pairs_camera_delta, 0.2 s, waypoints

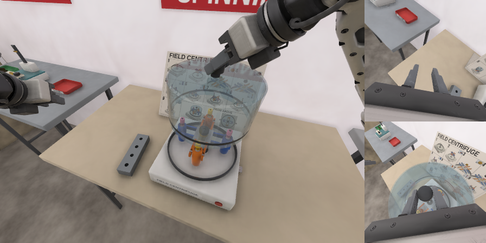R 77 -124 322, -44 14 89, 78 -43 45, 35. L -383 -58 428, -16 4 99, 97 -16 17, 34. Base. Head -1 44. Camera 490, 0 -72 -69

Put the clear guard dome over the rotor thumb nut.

R: position x=-8 y=+11 z=+5 rotation rx=+0.0 ry=-0.7 rz=-0.6 grip=-10 | L: position x=+0 y=+0 z=+0 | base forward=+0 left=+0 turn_left=+0.0 | head pan=+0.1 tilt=-0.1
